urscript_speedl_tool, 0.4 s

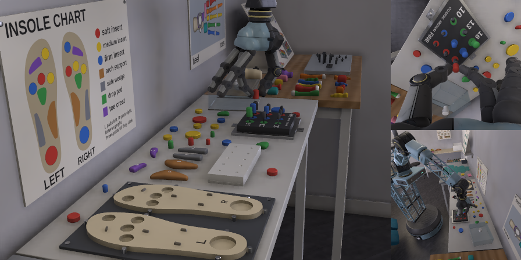R 150 318 1256, -5 100 -3, -92 -6 -38, 12, tips 0 -19 176, 30 114 165, 0 17 178, -30 114 166. Base. Camera 1210, -1 32 95, 100 3 0

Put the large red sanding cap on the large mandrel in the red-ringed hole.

speedl(in_tool([0.002, 0.002, 0.005, 0.00, 0.00, 0.00]), a=5)
rq_move(255)
set_thumb([0.000, 0.000, 0.000])
set_index([0.000, 0.000, 0.000])
set_middle([0.000, 0.000, 0.000])
set_ring([0.000, 0.000, 0.000])
set_base([0.000, 0.000, 0.000])
